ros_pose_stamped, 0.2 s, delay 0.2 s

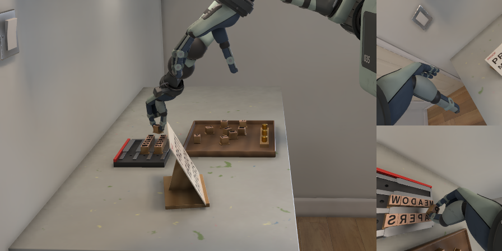R 593 -356 68, -2 0 -100, 61 -79 -1, 8, tips 13 25 104, 14 52 105, 6 38 53, -9 36 47. L 520 214 329, 0 0 -100, -100 0 0, 81, tips 13 10 103, 18 -89 104, 3 -89 105, -11 -90 102. Base. Camera 642 1304 540, -8 -96 -28, -100 9 -4
right_pose: {position: {x: 0.5934, y: -0.3562, z: 0.0678}, orientation: {x: -0.946, y: -0.323, z: 0.010, w: 0.002}}
right_gripper: {position: 0.0075}
right_thumb: {thumb_x: 0.0125, thumb_y: 0.0250, thumb_z: 0.1043}
right_index: {index_x: 0.0137, index_y: 0.0523, index_z: 0.1053}
right_middle: {middle_x: 0.0056, middle_y: 0.0378, middle_z: 0.0532}
right_ring: {ring_x: -0.0090, ring_y: 0.0363, ring_z: 0.0467}
left_pose: {position: {x: 0.5203, y: 0.2135, z: 0.3286}, orientation: {x: 0.707, y: -0.707, z: -0.001, w: 0.001}}
left_gripper: {position: 0.0806}
left_thumb: {thumb_x: 0.0126, thumb_y: 0.0103, thumb_z: 0.1033}
left_index: {index_x: 0.0177, index_y: -0.0890, index_z: 0.1043}
left_middle: {middle_x: 0.0034, middle_y: -0.0895, middle_z: 0.1053}
left_ring: {ring_x: -0.0106, ring_y: -0.0901, ring_z: 0.1021}
base: {forward: 0.0000, left: 0.0000, turn_left: 0.000}

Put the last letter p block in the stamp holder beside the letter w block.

right_pose: {position: {x: 0.6643, y: -0.2730, z: 0.0619}, orientation: {x: -0.807, y: -0.591, z: 0.010, w: -0.002}}
right_gripper: {position: 0.0000}
right_thumb: {thumb_x: 0.0137, thumb_y: 0.0384, thumb_z: 0.1003}
right_index: {index_x: 0.0148, index_y: 0.0402, index_z: 0.1005}
right_middle: {middle_x: 0.0056, middle_y: 0.0378, middle_z: 0.0531}
right_ring: {ring_x: -0.0091, ring_y: 0.0363, ring_z: 0.0466}
left_pose: {position: {x: 0.5205, y: 0.2133, z: 0.3285}, orientation: {x: 0.707, y: -0.707, z: -0.001, w: 0.001}}
base: {forward: 0.0000, left: 0.0001, turn_left: 0.000}
